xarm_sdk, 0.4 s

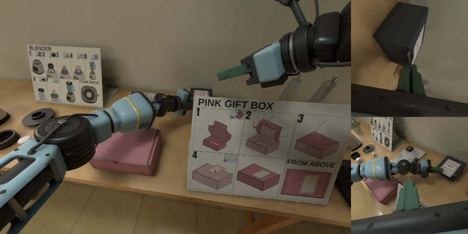R 510 -115 331, 59 58 -57, 70 -71 0, 0. L 747 -101 83, 56 -77 -31, 18 -25 95, 3. Base. Head 0 43. Camera 203 0 478, 73 0 -68, 0 -100 0
right.set_servo_cartesian([510.2, -114.7, 330.8, -179.6, -55.3, 44.1])
right.set_gripper_position(0)
left.set_servo_cartesian([746.5, -100.6, 82.6, 108.0, 0.1, 36.4])
left.set_gripper_position(22)
base.move(0.0, 0.0, 0.0)
head.move(0.0, 42.8)

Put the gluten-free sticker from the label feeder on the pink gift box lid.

right.set_servo_cartesian([510.0, -114.8, 330.9, -179.6, -55.3, 44.0])
left.set_servo_cartesian([747.2, -100.2, 86.3, 107.9, 0.1, 36.6])
left.set_gripper_position(0)
base.move(0.0, 0.2, 0.0)
head.move(-0.1, 42.8)
